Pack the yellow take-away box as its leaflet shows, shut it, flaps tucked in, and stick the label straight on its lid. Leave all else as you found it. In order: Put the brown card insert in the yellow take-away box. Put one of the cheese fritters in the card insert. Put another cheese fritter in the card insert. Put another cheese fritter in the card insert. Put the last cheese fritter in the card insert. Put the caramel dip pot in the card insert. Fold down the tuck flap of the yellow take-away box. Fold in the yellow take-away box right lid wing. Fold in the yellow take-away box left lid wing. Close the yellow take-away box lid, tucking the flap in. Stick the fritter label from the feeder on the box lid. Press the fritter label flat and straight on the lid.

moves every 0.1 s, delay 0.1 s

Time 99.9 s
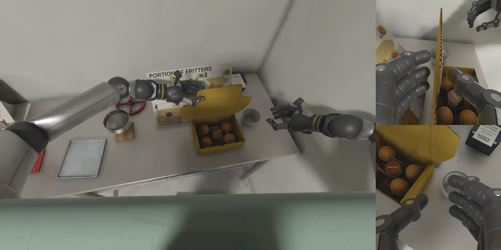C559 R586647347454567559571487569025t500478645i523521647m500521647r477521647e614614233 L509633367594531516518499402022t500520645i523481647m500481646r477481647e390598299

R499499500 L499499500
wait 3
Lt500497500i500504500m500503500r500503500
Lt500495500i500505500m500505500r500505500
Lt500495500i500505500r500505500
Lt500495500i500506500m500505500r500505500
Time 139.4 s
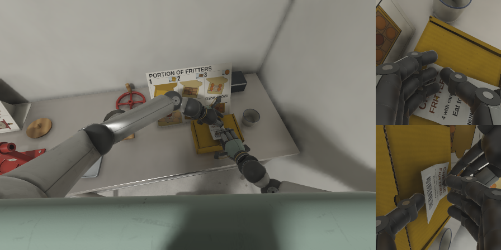C559 R536673338471549582491413548028t500473645i523518646m500519647r477519646e620608250 L536675361564574519546483413003t500511645i523490646m500491646r477497645e428611305

R508501466t500505500 Lr500477507e500499502
R510506464500500499500t500505501 Lr500476507
R507521473500502497500 Lr500476507
R503533487501503496500 Lr500476507
R500537496501503496500 Lr500475507
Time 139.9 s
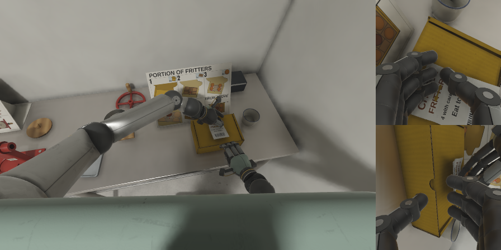C558 R540679321473550582489414549023t500478645i523519647m500519647r477519646e620608243 L536675362564574519546483413003t500511645i523490646m500491646r477494645e427610307

R499531500501503496500t500501500 Lr500475507
R498517501 Lr500474507
R499505500 Lr500473507
Lr500472507
Lr500472507
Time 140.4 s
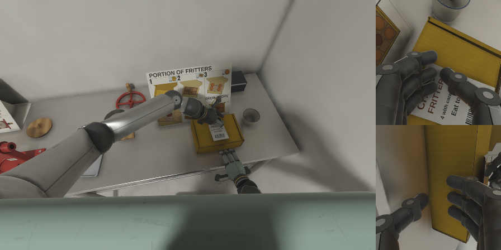C558 R540690321478550584487413548022t500479645i523519647m500519647r477519646e615614241 L537675361564574519546483413003t500511645i523490646m500491646r477493645e428610307

Lr500471507
Lr500471507
R500500501 Lr500470507
hold
Lr500469507
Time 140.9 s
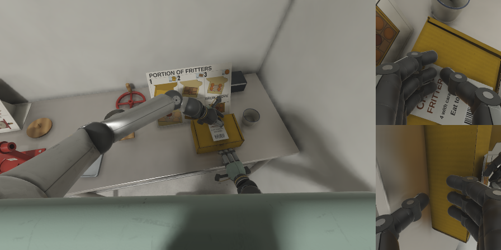C558 R540690321478550584487413548022t500479645i523519647m500519647r477519646e615614242 L537675361564574519546482413003t500511645i523490646m500491646r477493646e428610307

hold
Lr500468507
hold
R499500502 Lr500467506
R499500504500501500500 L496507501
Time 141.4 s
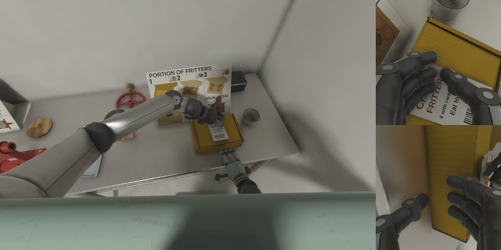C558 R540690321478550584487413548022t500479645i523519647m500519647r477519646e615614242 L537675361564574519546482413003t500511645i523490646m500491646r477492646e428610307

R498500507 L496506501
R497499509 L496505502r500468506
R497499509 L496504502r500469506
R497500507 L496503501r500471506
R498500504 L497503497r500474506
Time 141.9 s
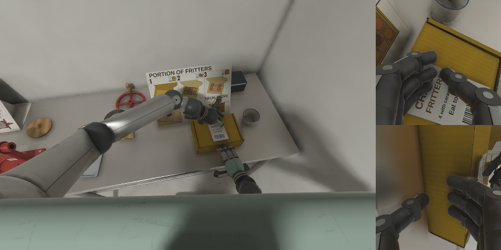C558 R539690325479550584488413548022t500479645i523519647m500519647r477519646e614615243 L537674361564574519546482413003t500511645i523490646m500491646r477486647e427610307

R499499501 L498504489500501500500r500477505
L500505480r500481504
L502508470
L502510463r500492501
L503512460e493511486
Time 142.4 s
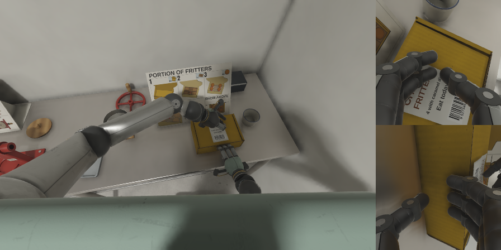C559 R539690326479550584488413548022t500479645i523519647m500519647r477519646e614615243 L539672352565573520545484412003t500511645i523490646m500491646r477461653e424614302

L502510466r500509499
L501505478r500523498
L501501498r500528497
L501499523r500527496
L502495543r500518496
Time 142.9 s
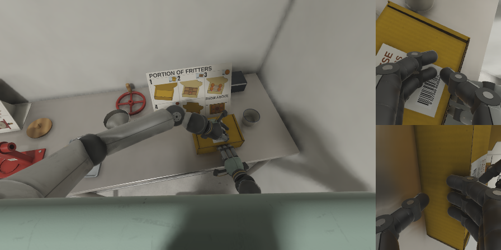C559 R539691326479550584488413548022t500479645i523519647m500519647r477519646e614615243 L540673343564574519545484412003t500511645i523490646m500491646r477473651e423616300

L502496550r500510497e523480522
Rr500501501 L501499544e523481520
L500505527e518489511
L501507510e511496503
L501504494
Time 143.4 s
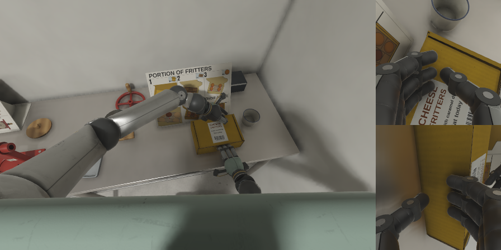C559 R539690325479550584488413549022t500479645i523519647m500519647r477518646e613615242 L541674365565574518545482412003t500511645i523490646m500491646r477490647e434608308

L503502481
L504502471
L505502465
L505502464
L506501466e493510490
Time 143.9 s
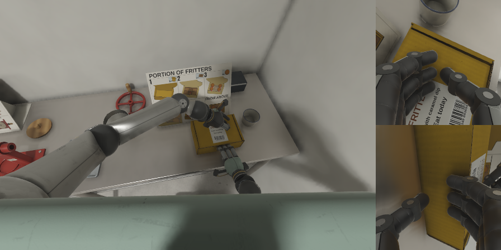C559 R539691325479550584488413548022t500479645i523519647m500519647r477519647e613615242 L543675355564574518545483412003t500511645i523490646m500491646r477490647e431613304

Rr500502500 L505502470e494508492
L501498480e495505495
L496492494500500500500e495499500
L487490513
L476493530
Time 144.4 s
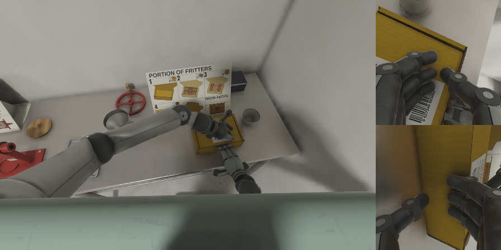C559 R539690326479550584488413548022t500479645i523519647m500519647r477519646e614615243 L545674343564574519545483412003t500511645i523490646m500491646r477490647e427616301

L469497540
Rr500501501 L468497542
L473501533
L483506518e497493506
L494508500
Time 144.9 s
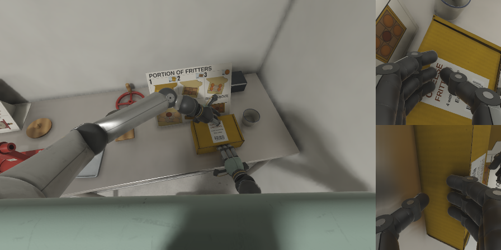C559 R539690325479550584488413548022t500479645i523519647m500519647r477519647e614615242 L530673363565574518545483412003t500511645i523490646m500491646r477490647e423609306

L500504487
L503502476
L504502469
L506502464
L506502464e493509488
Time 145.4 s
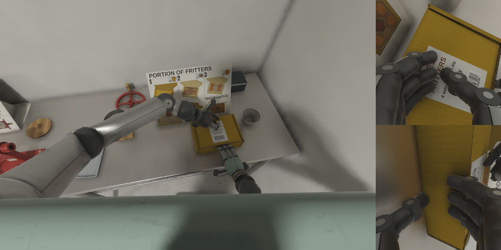C559 R539690325479550584488413548022t500479645i523519647m500519647r477519647e614615242 L531674355565574519545483412003t500511645i523490646m500491646r477490646e420613302

L505502466e493507489
L504501472e495507491
L503498480
L501492490
Rr500501500 L500490498r500499500
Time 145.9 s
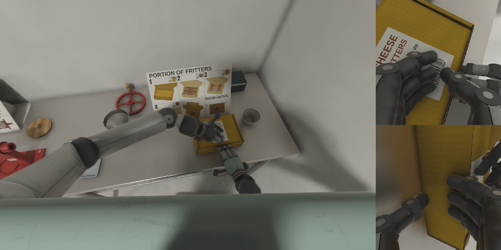C559 R539690326479550584488413548022t500479645i523519647m500519647r477519647e614615243 L533675340564574519545483412003t500511645i523490646m500491646r477490647e416617297

hold
L499498499
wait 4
R499499499
hold
Rr500501500
hold
hold
hold
Rr500499500e495504485
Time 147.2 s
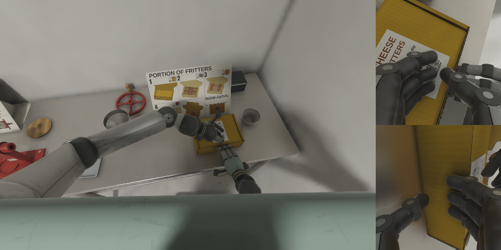C559 R539690325479550584488413548022t500479645i523519647m500519647r477519647e614615243 L533672339565574519545483412003t500511645i523490646m500491646r477490647e416616297

R498499499r500499500e492506473
Re490506472
Re489506472
Re487506472
Re485506471
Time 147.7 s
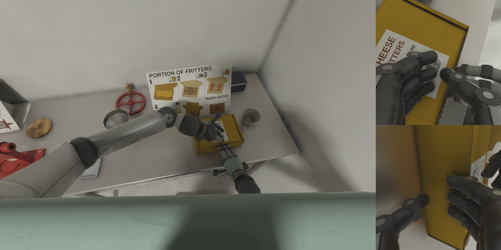C559 R539690326479550584488413548022t500479645i523519647m500519647r477519647e610618231 L533672339565574519545483412003t500511645i523490646m500491646r477490647e416616297

Rr500501500e483506472
Re480506472
Re477506472
R500499499e475505473
Re472505474
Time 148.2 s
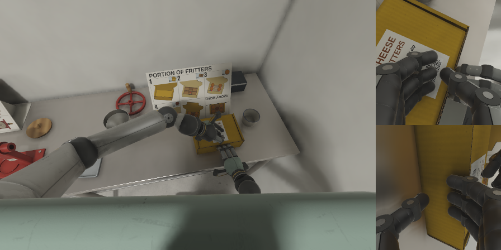C559 R539690325479550584488414549022t500479645i523519647m500519647r477519647e597621212 L533672340565574519545483412003t500511645i523490646m500491646r477490647e416616297

Re470505476
Re472505480
hold
hold
hold
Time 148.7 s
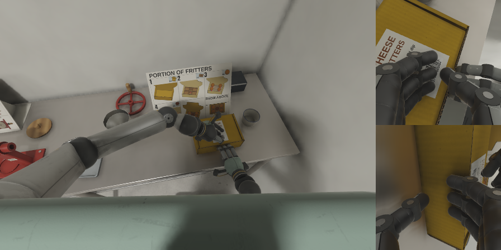C559 R539690325479550584488414549022t500479645i523519647m500519647r477519647e587623204 L534672340565574519545483412003t500511645i523490646m500491646r477490647e416616297

R501496492t500499500i500501500m500501500r500501500 L499488499t500502500i500499500m500498500r500499500
R504493484500501501500t500495500i500505500m500505500r500505500 L494476499502501501500t500505500i500496500m500495500r500496500
R511489481497501503500t500492500i500508500m500508500r500508500 L477472500506504503500t500508500i500492500m500491500r500492500
R518484483493502506500t500489500i500511500m500511500r500510500 L460475501510506504500t500511500i500489500m500489500r500490500e464484501
R527476490489503510500t500490500i500510500m500510500r500510500 L450477503513508505500t500512500i500488500m500488500r500488500e455480497
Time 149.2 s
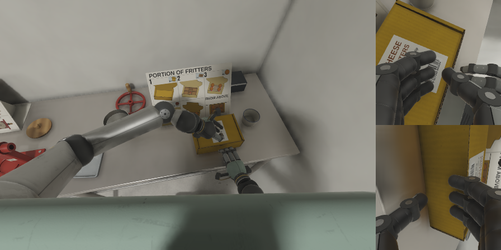C559 R541688320478551583490414550029t500476645i523523647m500523647r477523647e589619200 L529665340564575520543487411011t500515645i523487646m500487646r477486646e412614298

R532469499487503513500i500507500 L450481502513509505500t500513500i500488500m500488500r500488500e456481492
R534463505487503513500 L456484502511507504500t500513500i500488500m500488500r500488500e461483490
R532460507489503510500 L468488502508505503500t500510500i500491500m500491500r500491500
R530459508491502508500 L483493501505503502500
R528457510492502508500t500499500
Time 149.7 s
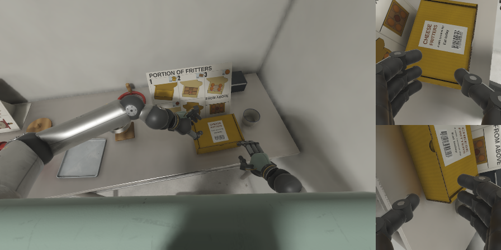C559 R558671320471563572510427568049t500466645i523532647m500533647r477533647e613602203 L506655342561574528531510406044t500531645i523470646m500470646r477470647e390604295

R526457511493502507500e532461520
R525458512494501506500e516477510
R524457512494501505500e504496504
R526456512494502505500e500506506
R526456513495502505500e501508512
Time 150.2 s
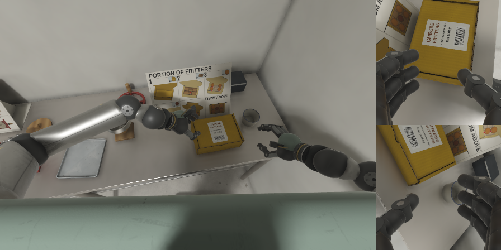C559 R572648326465568564520438576049t500466645i523533647m500533647r477533647e627586210 L504655342561574529530512405049t500534645i523467646m500467646r477467647e389604294

R526457513495501504500e508499518
R526457514496501504500e514487522
R525458515496501504500
R521463512496501503500
R515471508497501503500
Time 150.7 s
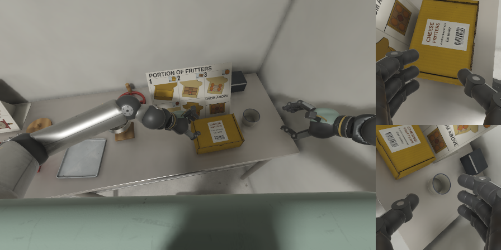C559 R588622334460570559528448581049t500466645i523533647m500533647r477533647e632582221 L504654342561574529530512405049t500534645i523467646m500467646r477467647e389604294

R507483504
hold
hold
hold
hold
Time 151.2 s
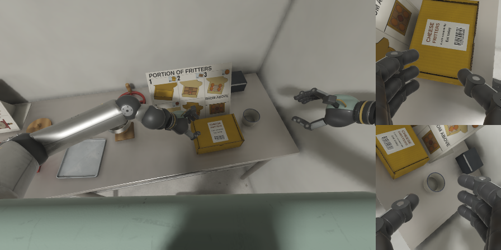C559 R591617336459571558529450582049t500466645i523533647m500533647r477533647e633580223 L504654342561574529530512405049t500534645i523467646m500467646r477467647e389604294

hold
hold
R499499499
hold
hold
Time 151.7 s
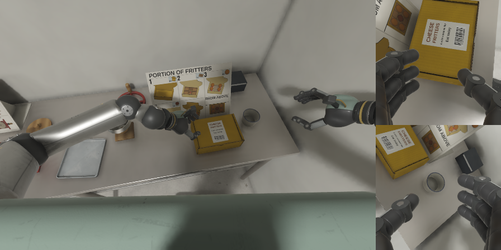C559 R592617336459571558529450582049t500466645i523533647m500533647r477533647e633580223 L504654342561574529530512405049t500534645i523467646m500467646r477467647e389604294

done
